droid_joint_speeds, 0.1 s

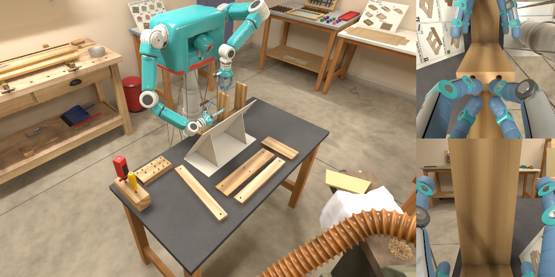R joints 10 27 -42 71 -42 63 -167, 320 -79 106, 2 100 4, 70 1 -71, 126, tips 0 -73 123, 72 0 123, 0 73 123, -73 0 123. L joints 109 16 -105 103 -76 54 -36, 322 -27 264, -1 -1 -100, -72 -70 1, 14, tips 0 14 123, 14 0 123, 0 -14 123, -14 0 123. Torso joints 595. Base. Camera 1195 -1084 1033, -52 55 -65, 72 69 1

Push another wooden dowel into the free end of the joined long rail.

[-0.03, 0.14, -0.01, 0.14, -0.04, -0.07, 0.09, 0.00, 0.000, 0.053, -0.001, -0.034, 0.000, -0.002, 0.000, -0.036, -0.001, 0.039, 0.000, 0.000, 0.00, 0.00, 0.00, 0.00, 0.00, 0.00, 0.00, 0.85, 0.000, 0.040, 0.000, 0.050, 0.000, -0.007, 0.000, -0.043, -0.003, -0.039, 0.000, 0.000, 0.000, 0.000, 0.000, 0.00]
